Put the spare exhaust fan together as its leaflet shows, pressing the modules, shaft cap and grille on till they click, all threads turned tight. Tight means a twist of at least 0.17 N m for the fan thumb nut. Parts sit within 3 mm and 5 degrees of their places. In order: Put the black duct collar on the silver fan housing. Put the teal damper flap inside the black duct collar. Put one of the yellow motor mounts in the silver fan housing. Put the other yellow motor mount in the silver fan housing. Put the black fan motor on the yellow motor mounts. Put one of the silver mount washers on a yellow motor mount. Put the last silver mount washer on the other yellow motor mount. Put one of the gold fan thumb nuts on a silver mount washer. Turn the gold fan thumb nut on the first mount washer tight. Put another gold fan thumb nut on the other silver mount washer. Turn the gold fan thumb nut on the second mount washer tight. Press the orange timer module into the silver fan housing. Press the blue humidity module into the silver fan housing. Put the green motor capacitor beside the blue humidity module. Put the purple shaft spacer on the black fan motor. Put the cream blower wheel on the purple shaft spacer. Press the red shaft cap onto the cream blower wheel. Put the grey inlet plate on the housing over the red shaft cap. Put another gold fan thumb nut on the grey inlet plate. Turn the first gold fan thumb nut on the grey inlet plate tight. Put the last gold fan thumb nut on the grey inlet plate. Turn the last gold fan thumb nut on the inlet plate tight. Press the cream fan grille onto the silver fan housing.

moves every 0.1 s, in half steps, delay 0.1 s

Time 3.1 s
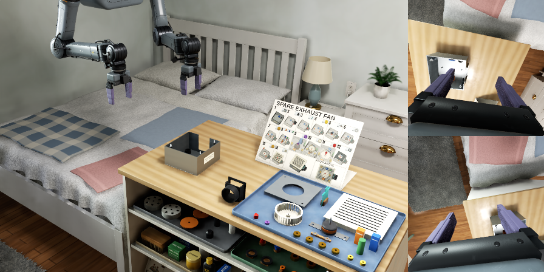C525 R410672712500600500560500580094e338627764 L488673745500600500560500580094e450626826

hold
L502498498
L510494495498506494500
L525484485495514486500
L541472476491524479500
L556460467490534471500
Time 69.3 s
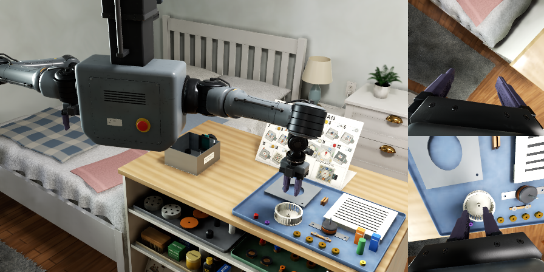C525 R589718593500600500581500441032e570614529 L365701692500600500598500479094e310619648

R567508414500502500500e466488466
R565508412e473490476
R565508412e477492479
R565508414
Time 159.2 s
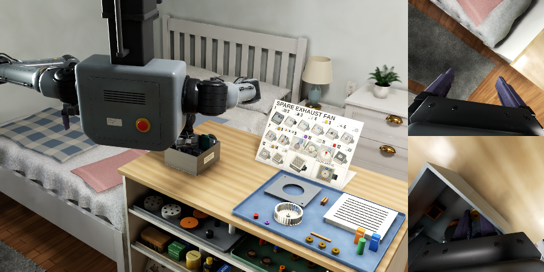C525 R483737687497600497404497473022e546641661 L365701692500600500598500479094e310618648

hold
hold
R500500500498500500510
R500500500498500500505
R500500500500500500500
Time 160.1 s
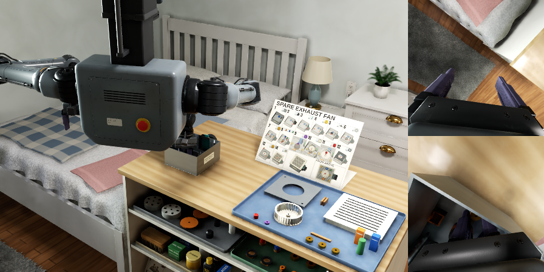C525 R483737687497600496402497482027e546642660 L365701692500600500598500479094e310618648

R502484500e504478504
R502482502e500472508
Re500478506
R500498500500476502500
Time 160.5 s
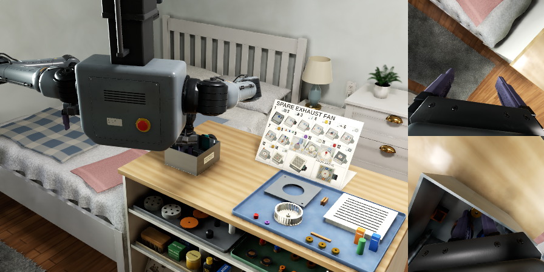C525 R483734688497600497402497482027e546639661 L365701692500600500598500479094e310618648

R500500500502434502500
R500500500502408502500e491474510
R500500500502398504500
R500500502504398504500
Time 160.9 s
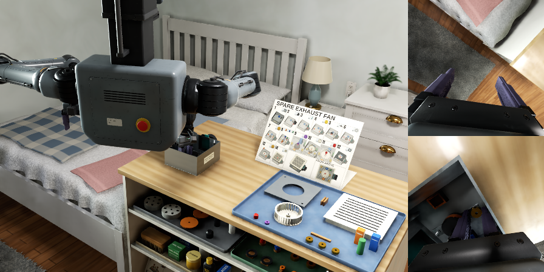C525 R483735688497600496424496435027e545634663 L365701692500600500598500479094e310618648

R500500500504398504500
R500500500502396502500
R500500500502396502500
R500500500502398504500
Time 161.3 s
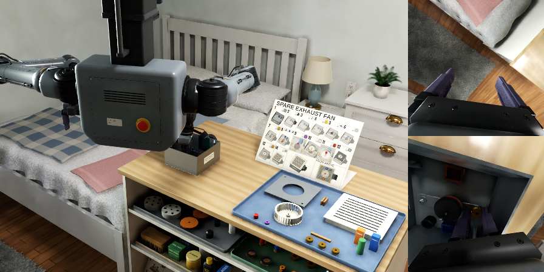C525 R483735688498600496502496400027e543629665 L365701692500600500598500479094e310618648

R502500500504398504500
R500500500504398504500e488472507
R500498500502398504500
R500498500502398502500
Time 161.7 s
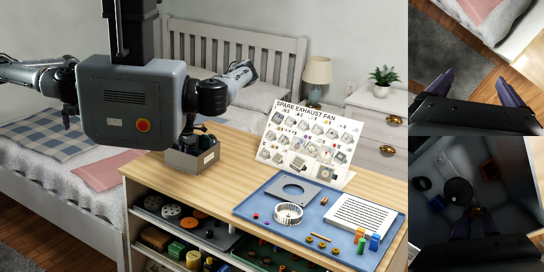C525 R483735688497600496565499424027e541624666 L365701692500600500598500479094e310618648

R500500500504398502500e481468509
R500500500504396504500
R500500500502398504500
R500500500502398504500e494488502
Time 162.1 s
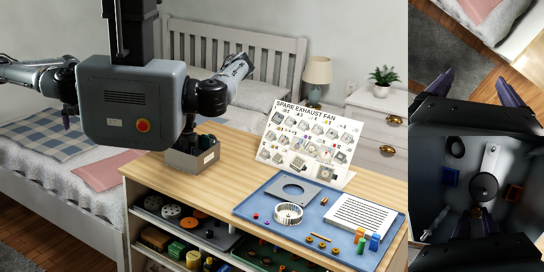C525 R483735688498600496600502492027e537618667 L365701692500600500598500479094e310619648

R500500500502396504500e500498500 Le500498500
R502500500504398504500e500496500
R500500502504398504500e500496500
R500502500502398502500e502506500
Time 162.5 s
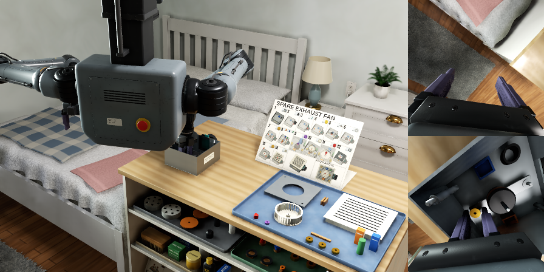C525 R483734688497600497576504565027e536616668 L365701692500600500598500479094e310618648

R500498498502396502500e502500500
R500498502504396504500e500498500
R500502500502398504500e498496500 Le500500502
R498502498502422502500e502500500
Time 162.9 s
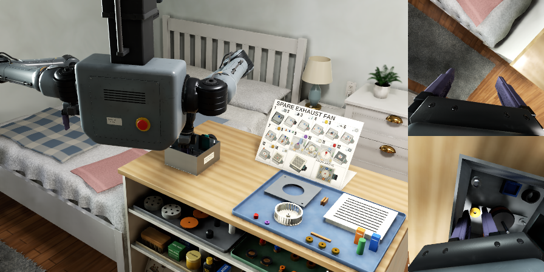C525 R483734688498600497507504600027e536616668 L365701692500600500598500479094e310618648

R498502496500462502500e504510498
R498504498
R500514500500500500500
R500514500
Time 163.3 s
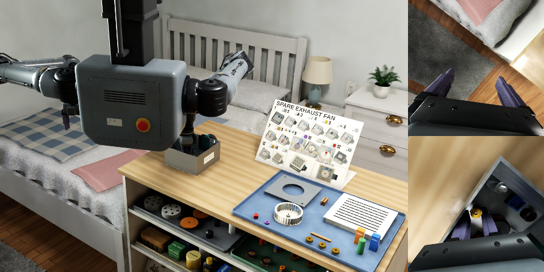C525 R483736687497600496481503598027e536618668 L365701692500600500598500479094e310618648

R500508500
R500502500
hold
R500500500500500500473
hold
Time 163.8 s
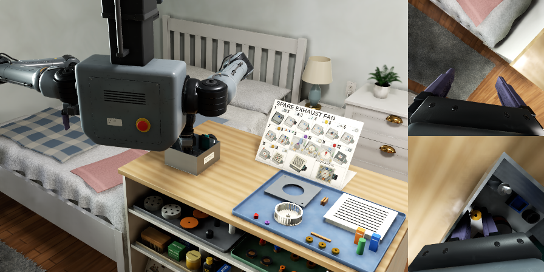C525 R483737687498600496481503598027e536618668 L365701692500600500598500479094e310618648

R500500500
hold
hold
hold
R498500500500508500500e508512498
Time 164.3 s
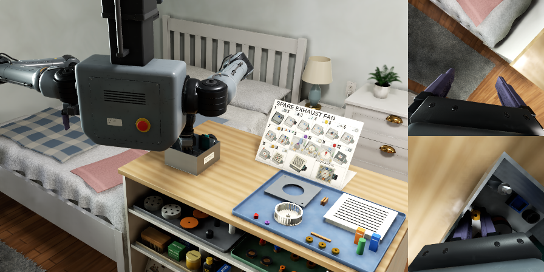C525 R483737687498600496481503598022e536618668 L365701692500600500598500479094e310618648

R498500500500544498500e527540489
R498500500498582498500
R500502500496600498500
R500502500496604496500
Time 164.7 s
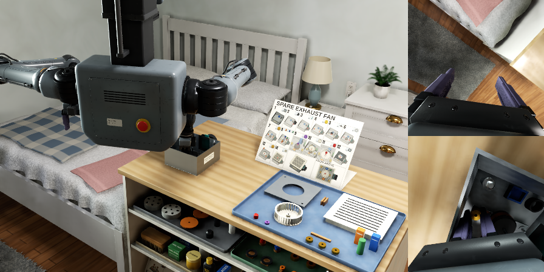C525 R483737687498600497513503599022e540625666 L365701692500600500598500479094e310618648

R500502500496604496500
R500502500496602498500
R500502500496602498500
R500502502496604498500e504520494
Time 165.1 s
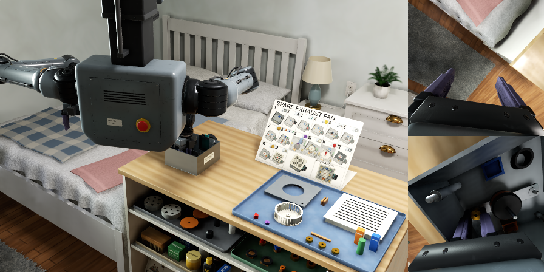C525 R483737687498600497579503561022e543631664 L365701692500600500598500479094e310618648

R500502502496604498500
R500502502496604498500e504518494
R500502502496604496500
R502502502496602496500
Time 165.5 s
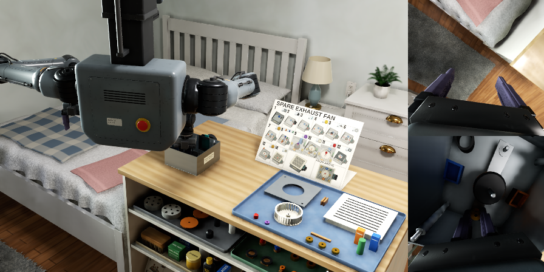C525 R483737687497600496599502486022e545636663 L365701692500600500598500479094e310618648

R502502502498602496500
R502502502498604496500e504514494
R502502500496604496500e498504500
R502502500496602496500e496496504
